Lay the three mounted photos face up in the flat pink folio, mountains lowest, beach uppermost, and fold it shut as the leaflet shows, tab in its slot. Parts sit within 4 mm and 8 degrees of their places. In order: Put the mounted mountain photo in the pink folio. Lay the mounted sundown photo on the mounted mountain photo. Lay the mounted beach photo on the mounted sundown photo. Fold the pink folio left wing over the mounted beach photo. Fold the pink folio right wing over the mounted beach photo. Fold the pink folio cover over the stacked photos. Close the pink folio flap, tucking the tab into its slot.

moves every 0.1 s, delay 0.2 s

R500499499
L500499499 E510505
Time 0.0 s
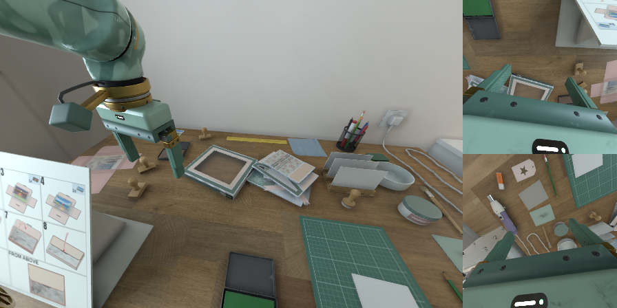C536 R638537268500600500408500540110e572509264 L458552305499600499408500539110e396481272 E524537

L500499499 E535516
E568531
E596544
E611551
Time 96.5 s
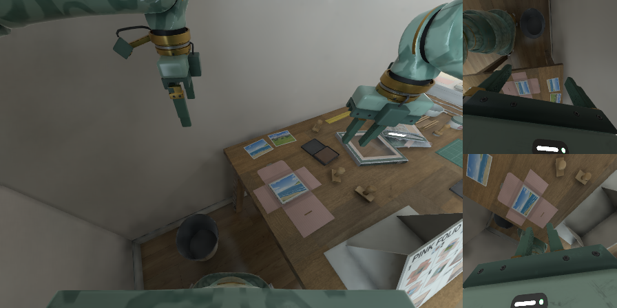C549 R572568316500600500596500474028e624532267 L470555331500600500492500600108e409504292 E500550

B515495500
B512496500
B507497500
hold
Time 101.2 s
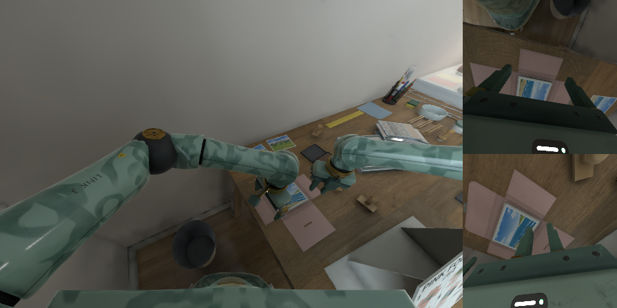C549 R574630313496600500594504467028e624542268 L528631302500600500456500590108e458558299 E500550

hold
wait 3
R499499499
hold
hold
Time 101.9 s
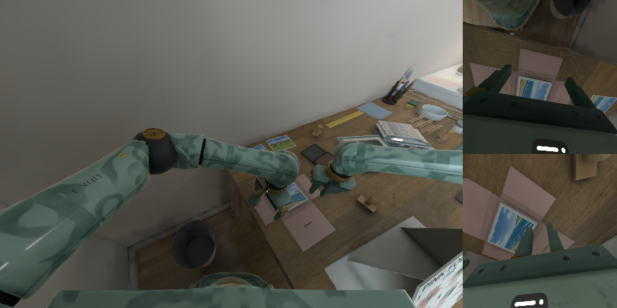C549 R575632313496600501595504468028e624542268 L528631302500600500456500590108e458558299 E500550

L499502499501500500494
L498506498
L499511498500500500508
L500515499
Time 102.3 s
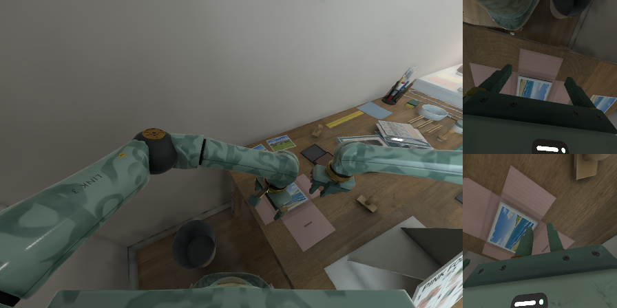C549 R575632312496600501595504468028e624542268 L528631302500600500456500590107e458558299 E500550

L500516500
L499516500
L499514500
L500512499
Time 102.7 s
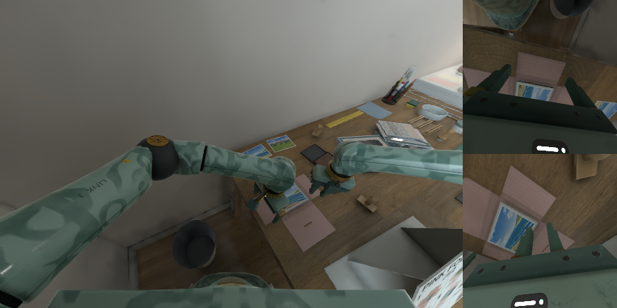C549 R575632312496600501595504468028e624542268 L527637302500600500456500590110e459562298 E500550

L500510499
L500507500
L500505500
L500503499
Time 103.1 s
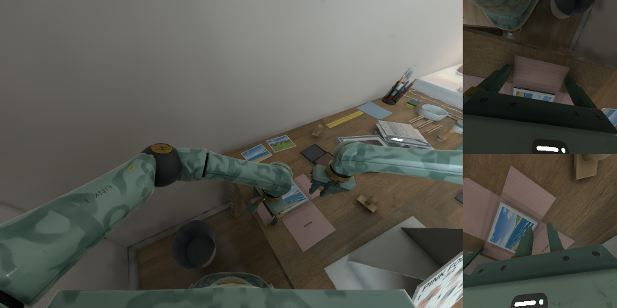C549 R575632312496600501595504468028e624542268 L527643301500600500456500590110e459565296 E500550

L500502499
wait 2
L500501499
L500500499500500500493
hold
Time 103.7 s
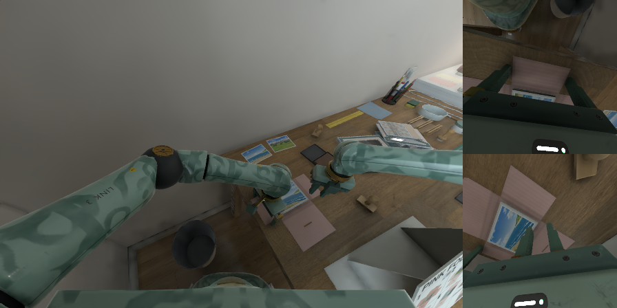C549 R575632312496600501595504468028e624542268 L527644302500600500456500590110e460566295 E500550

hold
hold
L499500500
L498500503500503500500
L496500506500507500500
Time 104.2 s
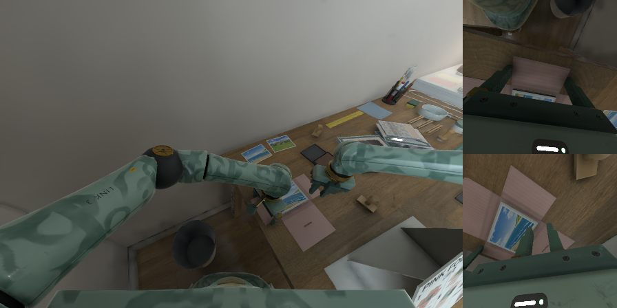C549 R575632312496600501595504468028e624542268 L527644302500600500456500590105e460566295 E500550

L494500509500510500500
L494500511501511500500
L494500513501513500500
L493500515500514500500
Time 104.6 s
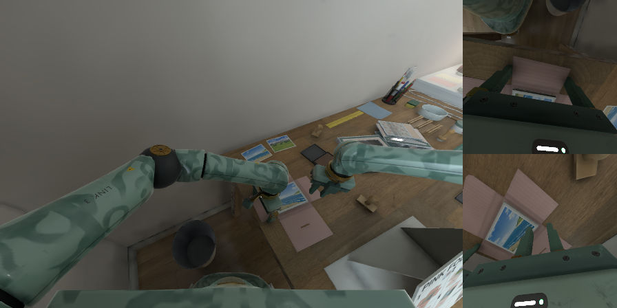C549 R575632312496600501595504468028e624542268 L526644305500600500467500594105e458566296 E500550

L494500516500515500500
L495500516501516500500
L496500516501515500500
L496500516501515500500
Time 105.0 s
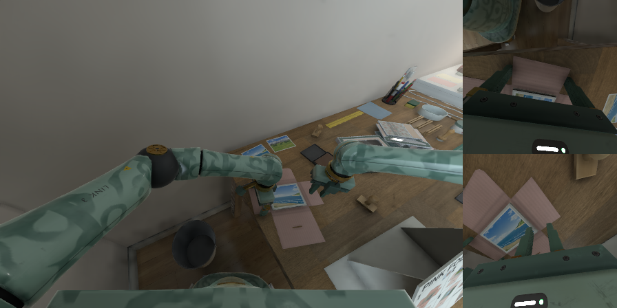C549 R575632312496600501595504468028e624542268 L523644311500600500489500599105e457567296 E500550

L498500515501515500500
L498500515501515501500
L500500515501514500500
L500500513501512500500
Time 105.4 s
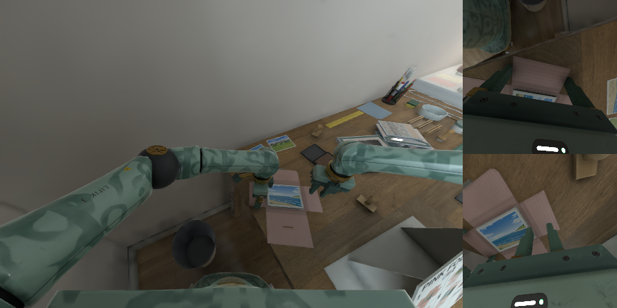C549 R575632312496600501595504468028e624542268 L522644318500600500512500599105e457567296 E500550

L500500510501510500500
R499499500501500500503 L501500507501507500500
R499500500 L501501504501504500500
R500501500500500500510 L500501501501501500505
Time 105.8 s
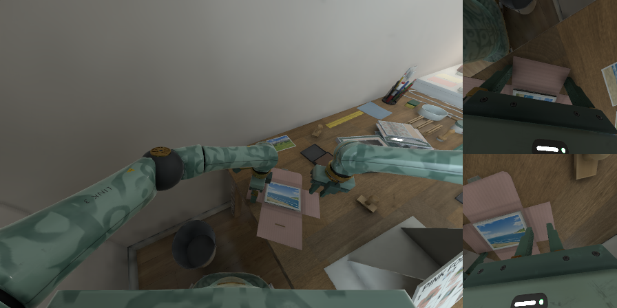C549 R575632312496600501595504468028e624542268 L522644323500600500530500596105e459567295 E500550

R499503501
R498503501500500500508 L500500500
R499503501 L500497500
R499504501500500500508 L500493500
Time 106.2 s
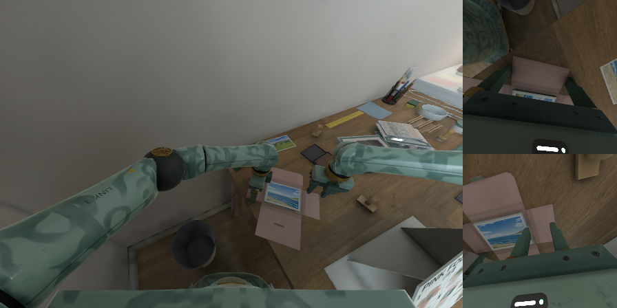C549 R574633313496600501595505468047e624543268 L522644324500600500531500595110e460567295 E500550

R499504501 L500488500
R499503501501500499503 L500485500500500500474
R498502500 L500484498
R499501499500500500500 L500485496500500500463
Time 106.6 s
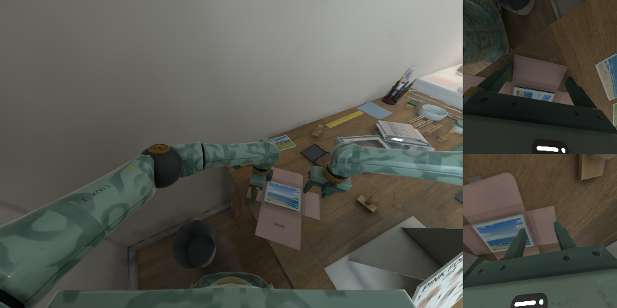C549 R574634313496600502595504468058e623544269 L522640324500600501531499595109e459566296 E500550

L500485496
R500500500 L500487496
L500492498
L500497499
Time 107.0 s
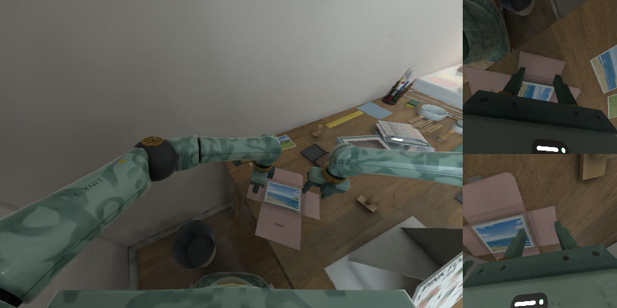C549 R574635313496600502595504468058e622544270 L522634323500600501531499595058e457562298 E500550

hold
hold
R503504497501500501500 L488508503499500500500
R506509495 L476517506
R505513496501500501500 L476519506e482507501
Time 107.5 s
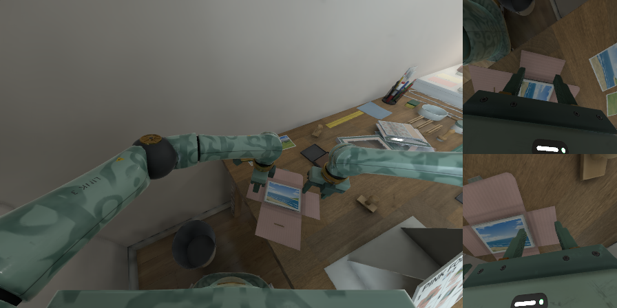C549 R574635313496600502595504469058e622544270 L522633322500600501531499595058e456561298 E500550

R503514498 L482516505
R503513498 L490514503500501500500
R502512499 L496512501
R500509500 L499508500
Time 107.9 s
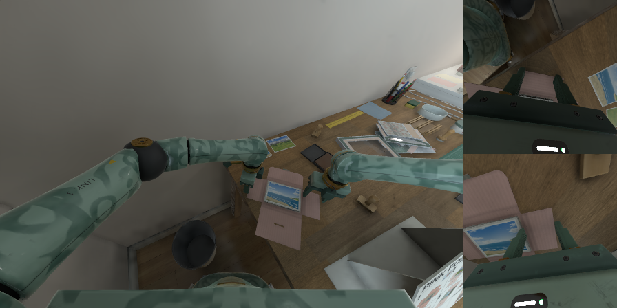C549 R576640312495600503595506469058e623546268 L514639325500600500531500595058e450565299 E500550

R500506500 L500506499
L500503499
hold
hold
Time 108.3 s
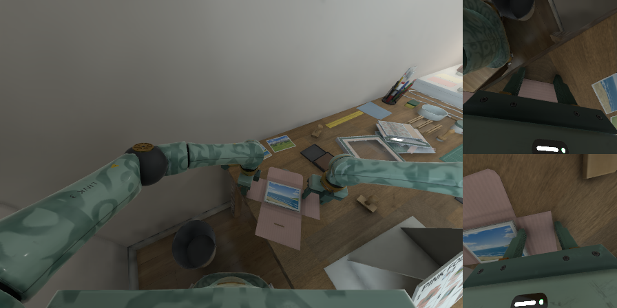C549 R576645312495600503595506469058e622548269 L512644326500600500532500595058e450567298 E500550

R498501500 L502501499
R496501501 L504501498
R495500501 L505500498
R494500502 L504500499
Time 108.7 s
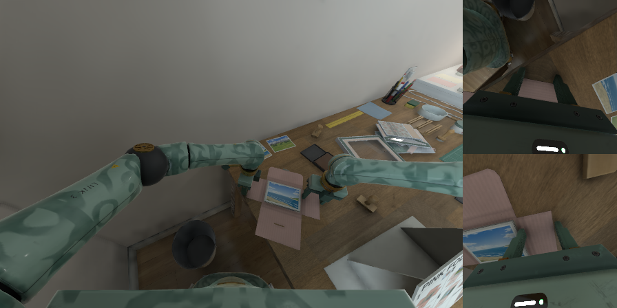C549 R576645312496600503595505469059e622548269 L513644325500600500532500595058e450567298 E500550

L504500499
R495499501
R495498501 L504499498
R495497501 L504498498
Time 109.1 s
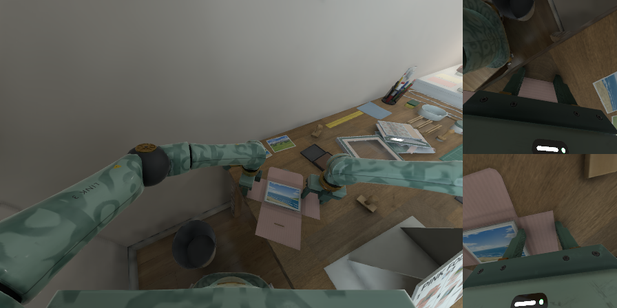C549 R576645312496600503595504469059e622549270 L513644325499600500532500595058e451567298 E500550

R495495501 L504496498
R495493501 L504493498
R494489501 L506489498
R493486502 L507486497
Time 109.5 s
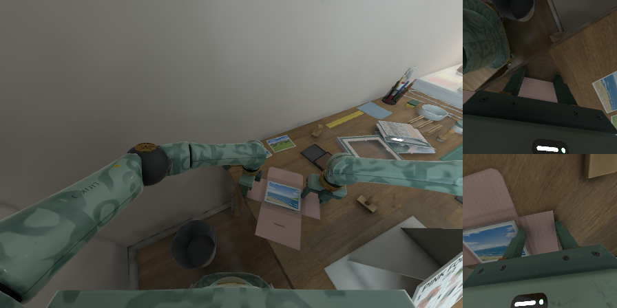C549 R575644312496600503595505469059e622548270 L513643325498600501532500595058e451567298 E500550

R491484502 L510483496
R488484503 L512483495
R485485504 L514484494
R484486505 L515486494
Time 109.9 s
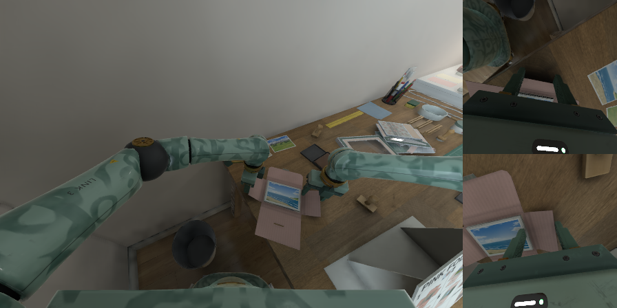C549 R573637313496600503595505468059e622546269 L515637325499600501532500595058e451564299 E500550

R484488505 L516488495
R484491505 L516491495
R486495504 L514495495
R489498503 L511498496
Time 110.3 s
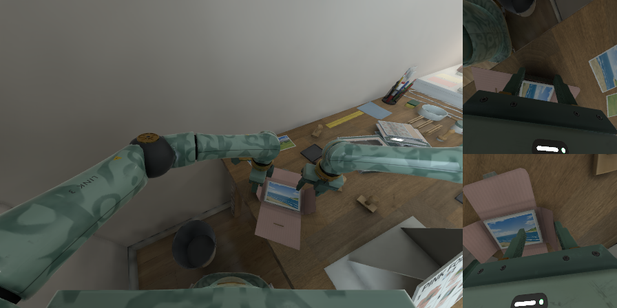C549 R567632315495600503595506469058e621544272 L522632322499600500532500595058e455561299 E500550

R495506501 L506506497
R500515500 L501515499
R501521499 L499521500
R501522499e495509504 L499523500
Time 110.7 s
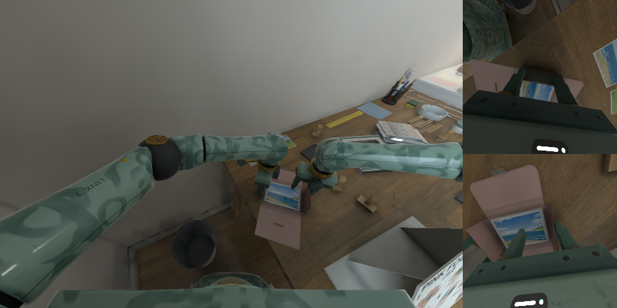C549 R563633316495600503595506469058e618545276 L526633321499600500532500595058e460561298 E500550

R501520499e495507504 L499521499
R500515500 L499517499
R500508500 L500510499
L500503500
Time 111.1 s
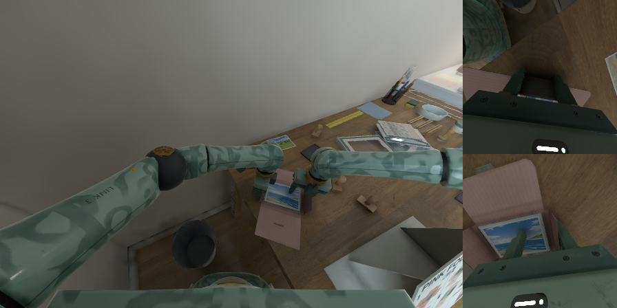C549 R563643316495600503595506469058e616549277 L525643321500600500532500595058e461566295 E500550

hold
hold
hold
hold
hold
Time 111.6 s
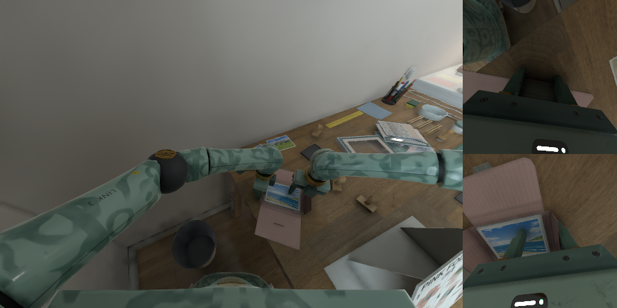C549 R563644316495600503595506469058e615550278 L525644321500600500532500595058e462568294 E500550

L500500501
hold
hold
hold
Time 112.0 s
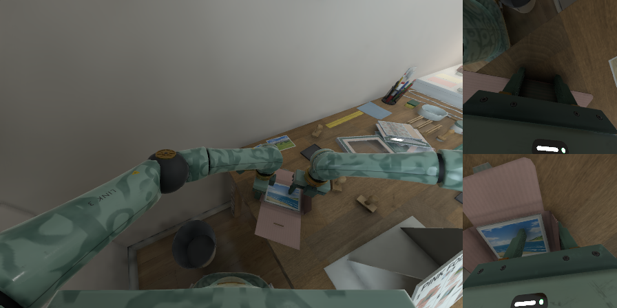C549 R563644316494600503595506469058e615550278 L525644321500600500532500595058e462568294 E500550

hold
L503500499
L505500498
L505499498
hold
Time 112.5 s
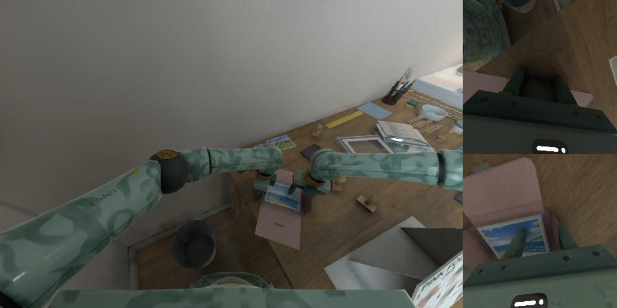C549 R563644316494600503595507469058e616550278 L526644321500600500532500595058e463568294 E500550

L504498498
L503497498
L503497498
L503497499
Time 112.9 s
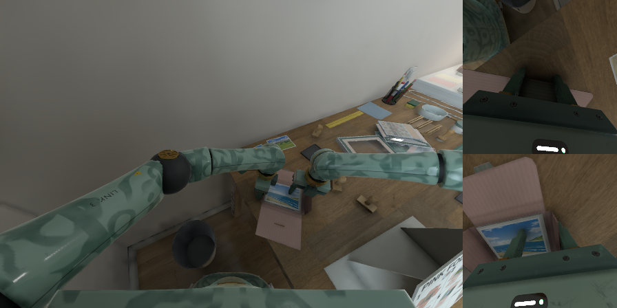C549 R564644316494600503595506469058e616550278 L527644321499600500532500595058e464568293 E500550

L503497499
L503497498
L504496498
R500501499499500500500 L505495498
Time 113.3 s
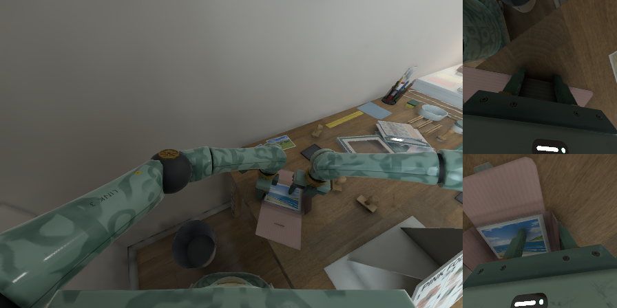C549 R563644316494600503595507469058e616550278 L527643321499600500532500595058e464567293 E500550

R500501499494500501500 L505494498503500498500
R500501499489500503500 L506493497508500497482
R500500500487499504500 L506492494513500496500e487492509
R500500500487500504500 L507493489516500494463e487491509
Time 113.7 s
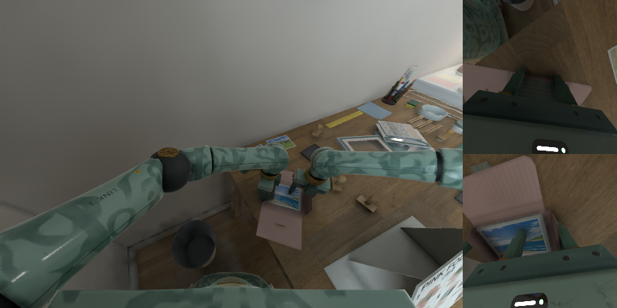C549 R563644316492600497595506468058e615549278 L529641320501600504532496595058e464566294 E500550

R500500500487500504500 L509496483517500494500e491495505
R499500500488500503500 L511498480518500494488
R500500500492500502500 L513502482517500494500
L513505487514500495500
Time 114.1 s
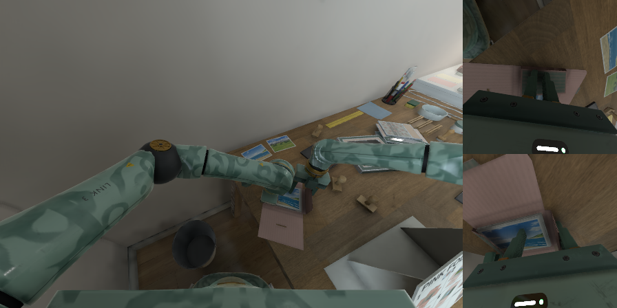C549 R564643316486596478594507468058e612550281 L533639314509595528530470591000e459563297 E500550

L509508492510500497500
R500501500 L504508496506501498500
R500501500501502503500 L501505499
R499501501502503506500
